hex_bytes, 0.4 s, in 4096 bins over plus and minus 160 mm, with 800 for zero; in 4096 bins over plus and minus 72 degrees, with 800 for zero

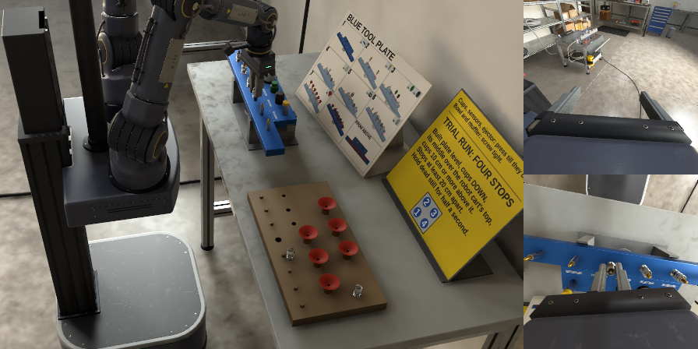R 39 994 1492, 0 100 0, -48 0 88, 17. L -634 805 1795, -75 41 -52, -57 0 82, 110. Base. Camera 1102, 4 66 75, 100 -6 0

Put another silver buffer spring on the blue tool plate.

7F980487C8048047FFB67800800800800800800000800800800
